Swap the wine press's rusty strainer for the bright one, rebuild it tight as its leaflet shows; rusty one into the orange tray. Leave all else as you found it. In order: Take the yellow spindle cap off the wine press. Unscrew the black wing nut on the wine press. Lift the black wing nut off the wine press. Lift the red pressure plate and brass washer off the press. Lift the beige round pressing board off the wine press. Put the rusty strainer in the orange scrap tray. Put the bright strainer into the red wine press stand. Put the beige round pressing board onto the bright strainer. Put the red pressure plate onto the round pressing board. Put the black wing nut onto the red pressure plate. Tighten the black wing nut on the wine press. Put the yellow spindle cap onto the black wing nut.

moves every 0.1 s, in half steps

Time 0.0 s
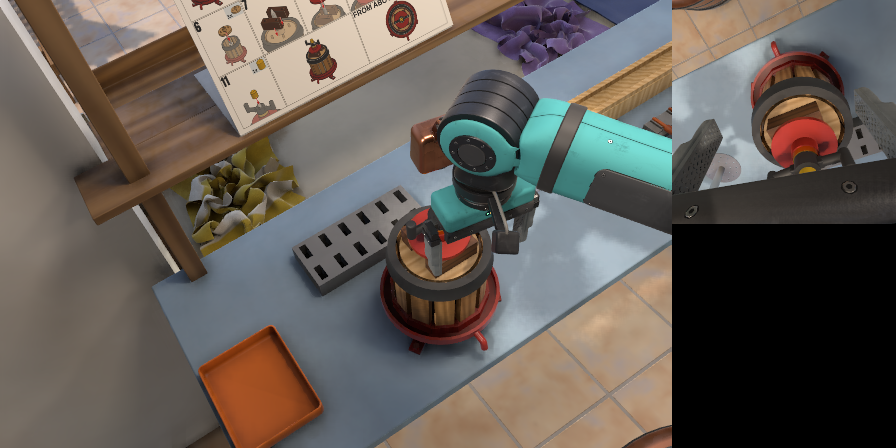C553 R522672362500600500406500465110

R504498498
R500494504500494500500
R497488515500486500500
R491480525500474500500
R488474533500464500500
R487470534500456500500
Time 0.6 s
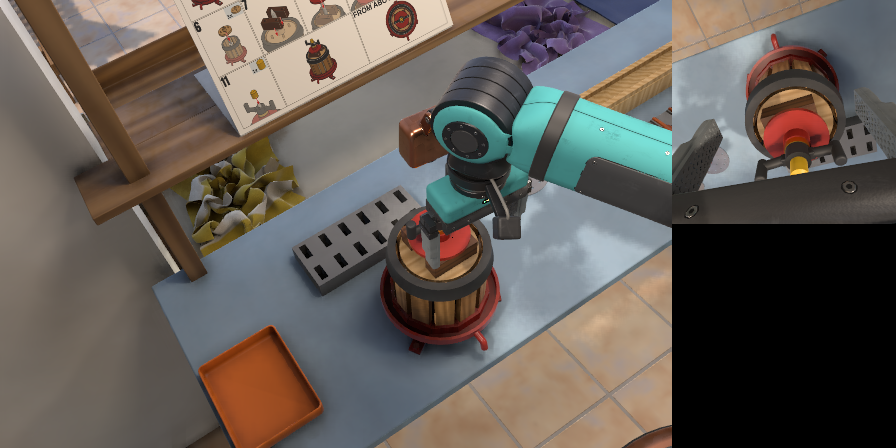C553 R520669366500600500411500454110

R487470534500454500500
R488472533500454500500
R487474532501454502500
R487476532501452502500
R487476532500452500500
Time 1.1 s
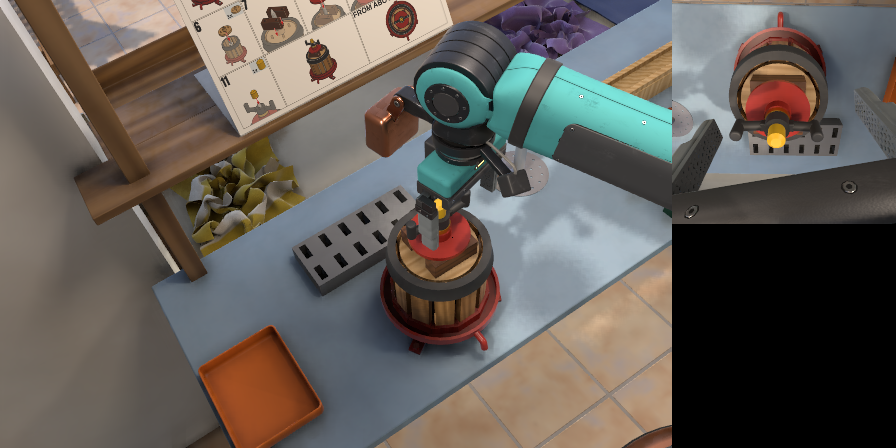C553 R517665373500600500430500429110

R490476532500452500500
R489480535500454500500
R487484539500454500500
R484488542500454500460
R484498538500460500460
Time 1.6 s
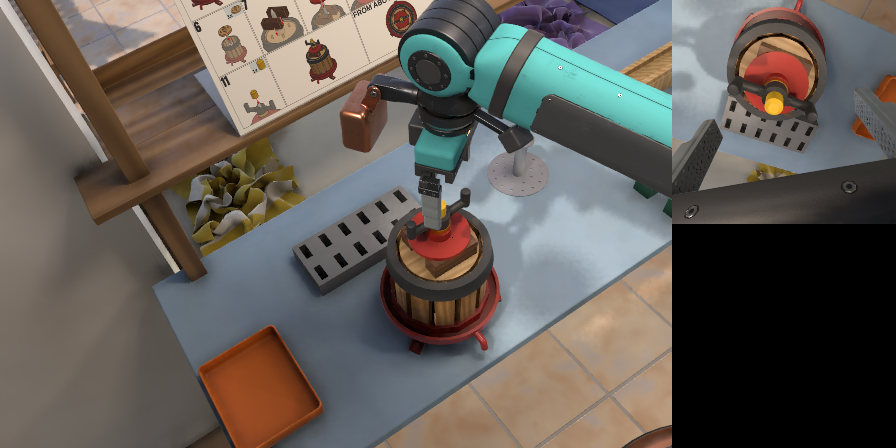C553 R514660381500600500462500408107

R487506532500468500460
R494508519501482502460
R498504510500490500477
hold
R504496498500500500500
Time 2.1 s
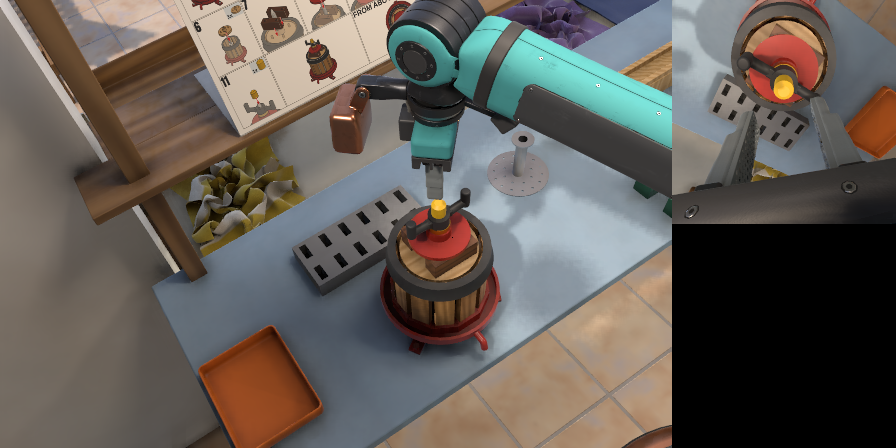C553 R511662386500600500477500403044

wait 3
R502498499
hold
R504496498
hold
hold
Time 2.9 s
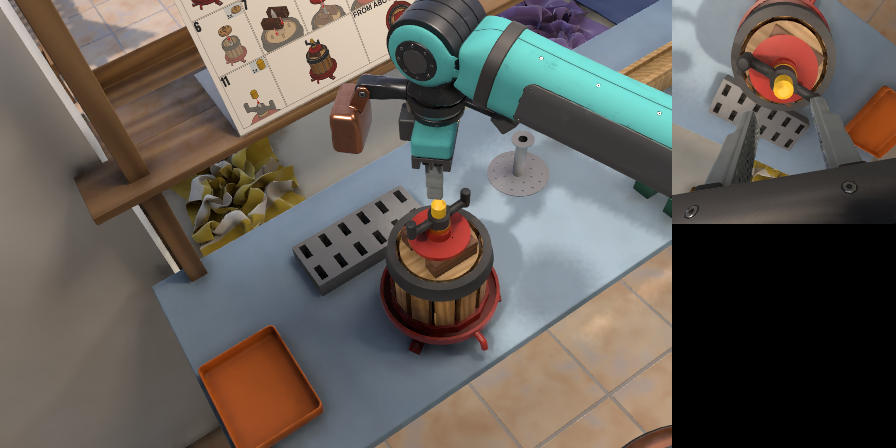C553 R512662386500600500476500403044

hold
R504498498
R504508498
R504520498
R504544498
R502562499
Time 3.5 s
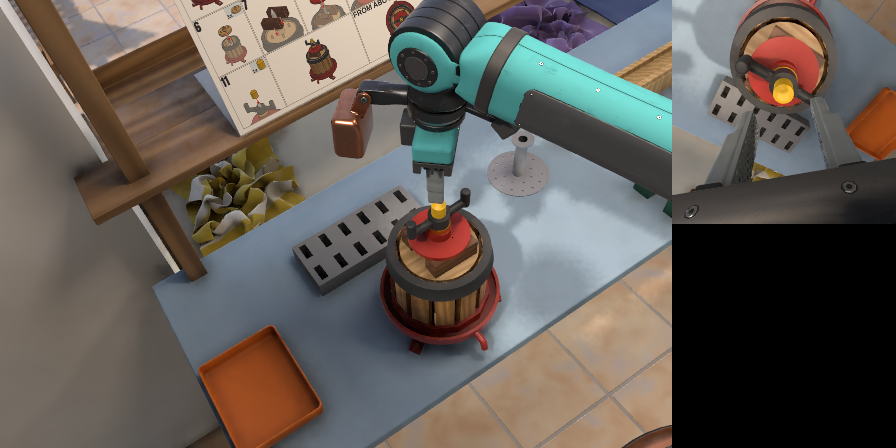C553 R512665385500600500476500403044

R502570499
R502564499
R504548498
R504532498
hold
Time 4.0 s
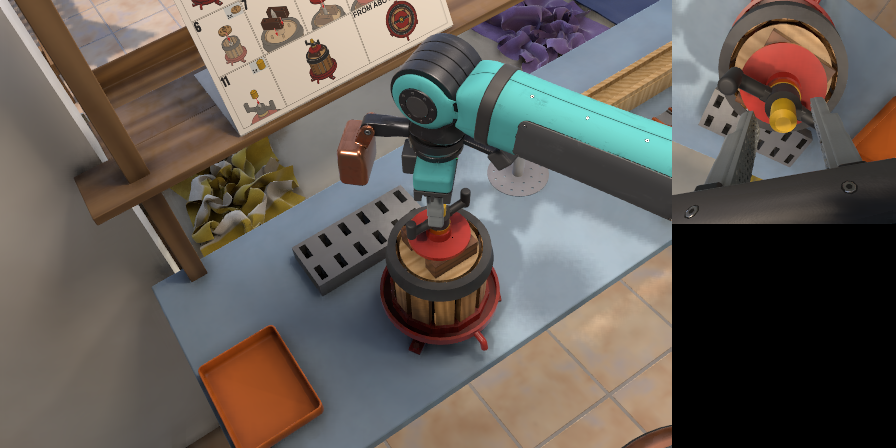C553 R512678385500600500476500403044

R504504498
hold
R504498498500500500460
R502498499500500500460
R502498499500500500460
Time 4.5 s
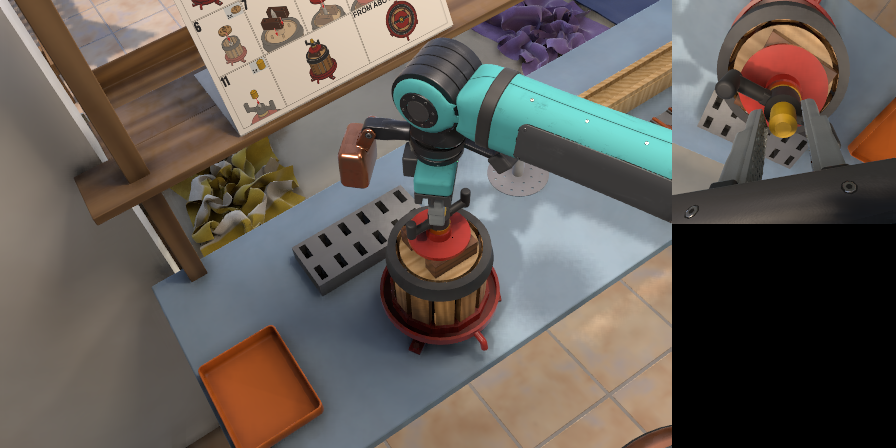C553 R512679386500600500476500403020

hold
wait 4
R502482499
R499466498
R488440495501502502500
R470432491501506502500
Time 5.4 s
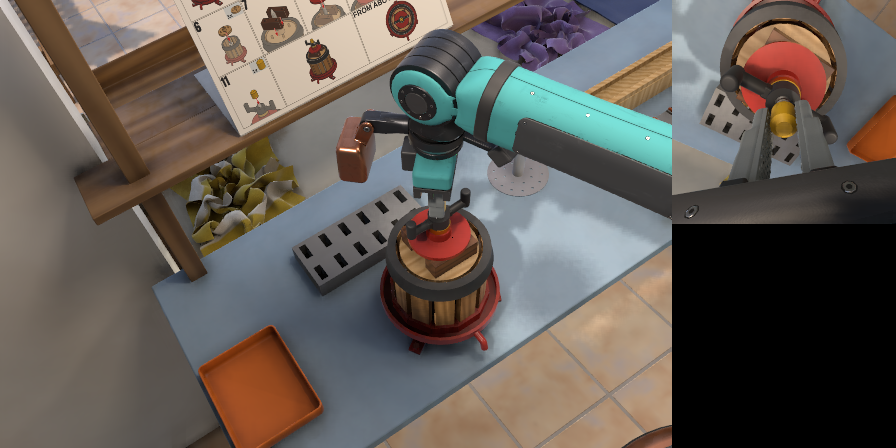C553 R511675385500600500476500403020

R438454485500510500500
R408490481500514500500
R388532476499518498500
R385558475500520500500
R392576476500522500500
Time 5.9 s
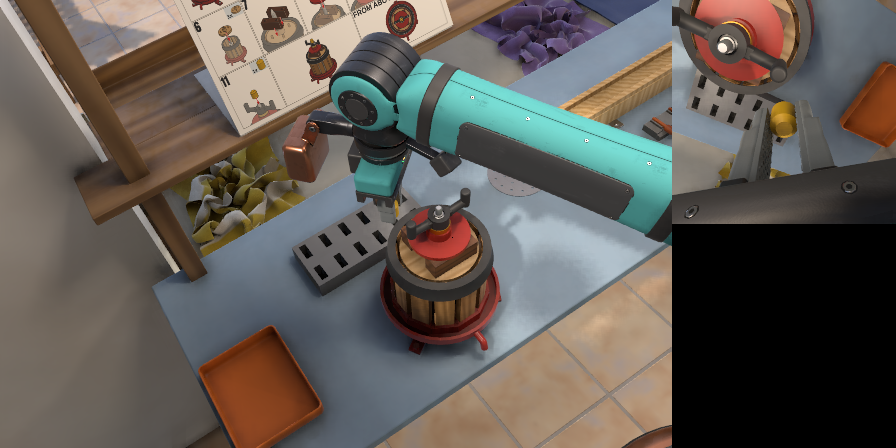C553 R492673382501600500466500406020

R402590477499524503500
R409600478499524503500
R414608480499524503500
R423612482501524502500
R431618485501524502500
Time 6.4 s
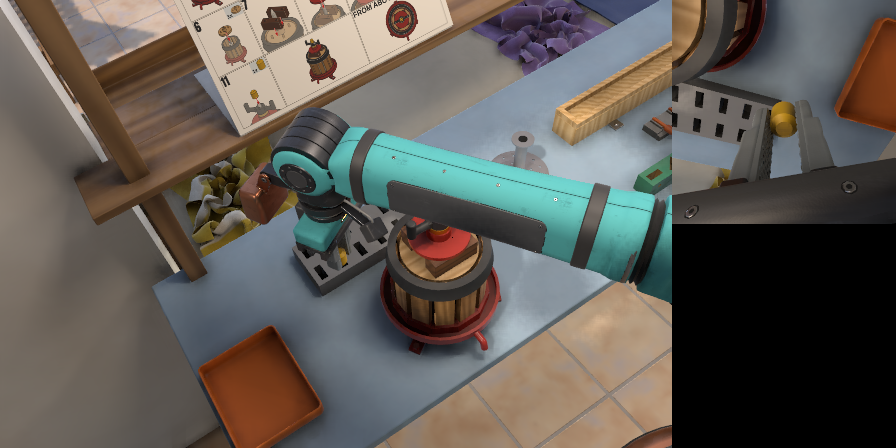C553 R474692378500600500451500413020

R441622486501524502500
R449624489500524500500
R456628489500522500500
R464630492500520500500
R476626493501516502500
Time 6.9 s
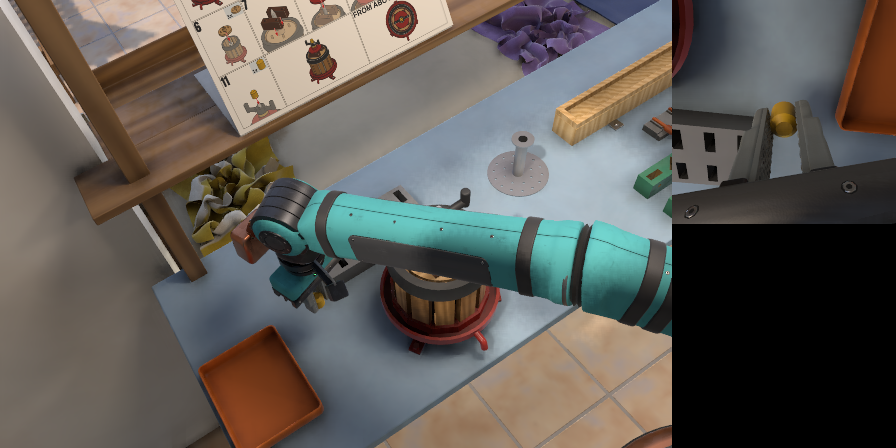C553 R462720375501600500437500423020

R486618494501514502500
R495596496
R499574498
R502546499
R502526499
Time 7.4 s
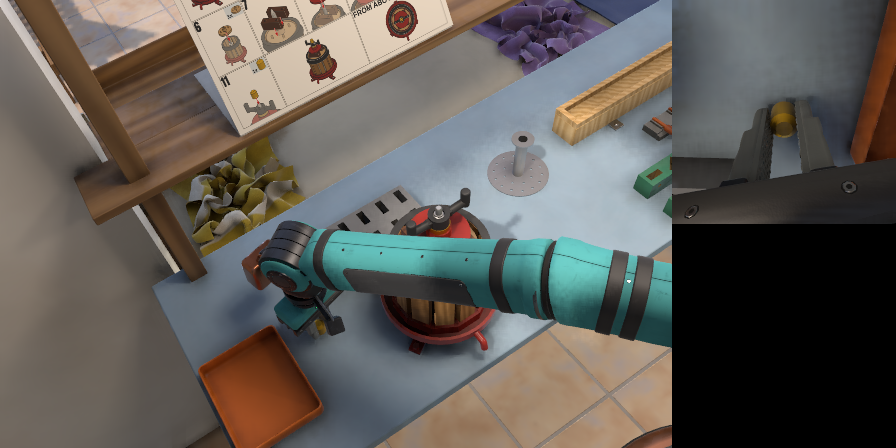C553 R459743374500600500431500428020

R502510499
R502502499500500500524
hold
hold
hold
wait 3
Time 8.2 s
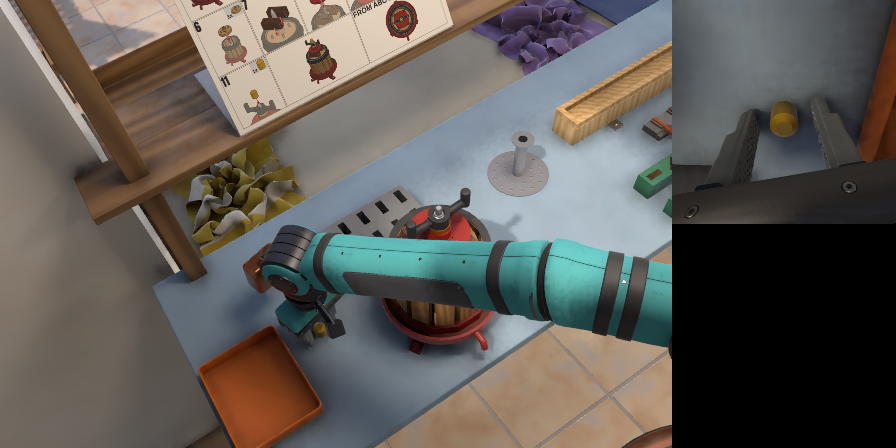C553 R459745374500600500431500428044

R502482499
R504462498
R504428500500502500500
R507398501500506500460
R513374502500508500460
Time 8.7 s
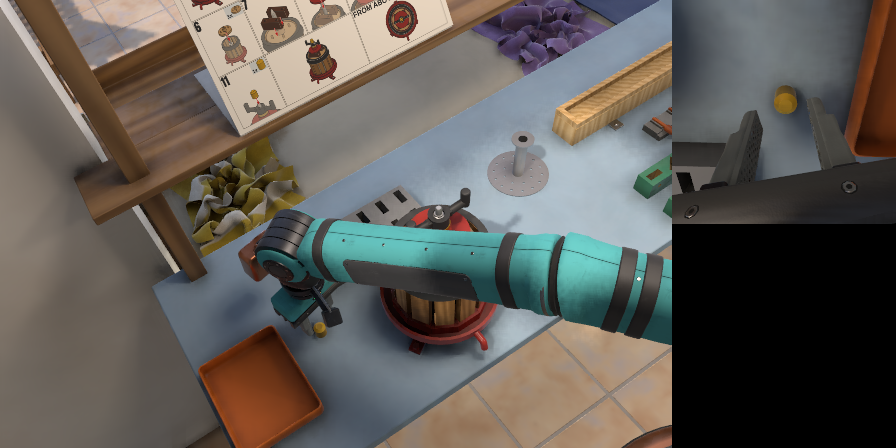C553 R459733375500600500430500429028

R521362505500510500461
R532358508500512500500
R540360511500512500500
R548364513500514500500
R555364514500514500500
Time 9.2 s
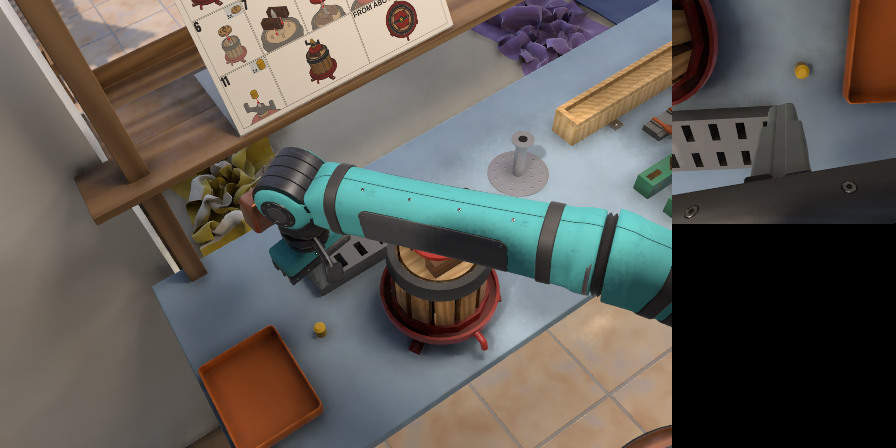C553 R465707376500600500425500434000

R565368515500514500500
R571374519500514500500
R582382522500514500500
R591390526500514500500
R601408528500512500500
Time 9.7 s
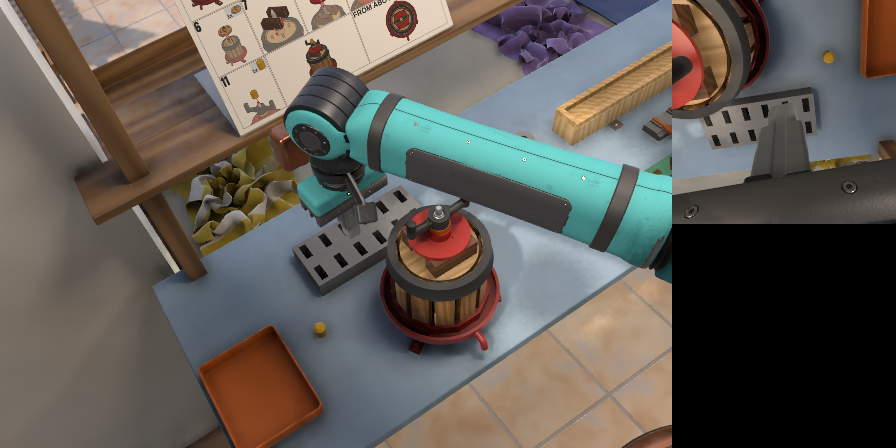C553 R482679382500600500417500444000

R605432530500510500500
R590476525500508500500
R568514518
R540536511501504497500
R520534503
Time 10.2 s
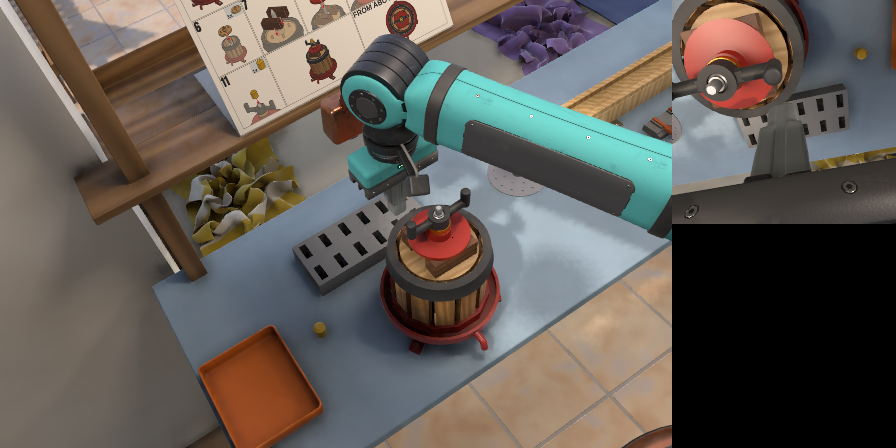C553 R497676386499600500415499448000

R507520501
hold
hold
hold
R503498480
R505498459
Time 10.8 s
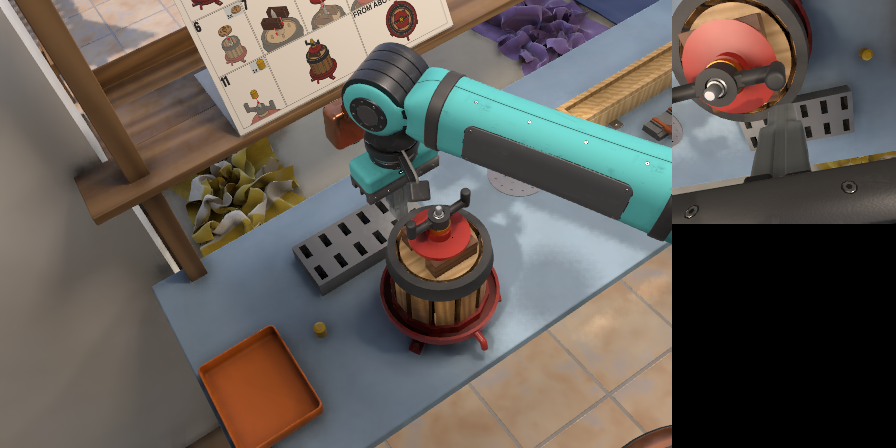C553 R498679386500600500415500448000

R520496431
R540494418
R577494423
R606494439
R626494485
